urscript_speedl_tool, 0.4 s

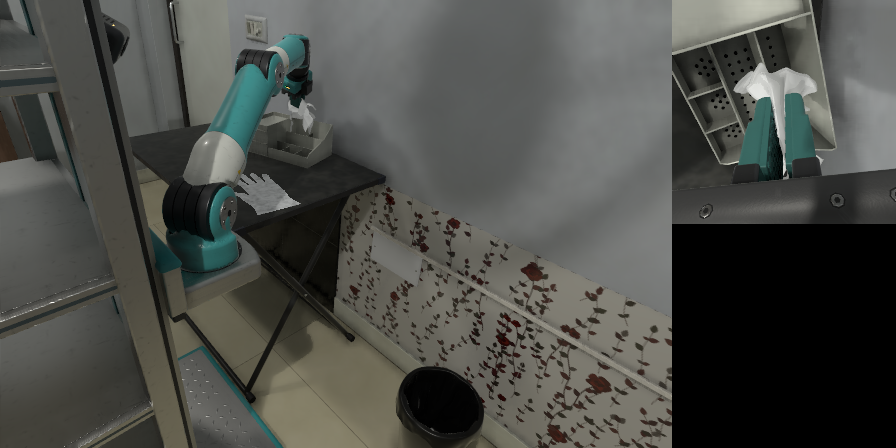R -110 330 1330, -3 90 44, 54 -35 76, 7. Camera 1251, 3 51 86, 100 -5 0

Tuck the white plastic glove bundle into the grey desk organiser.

speedl(in_tool([-0.008, -0.004, 0.033, 0.06, -0.01, 0.01]), a=5)
rq_move(244)
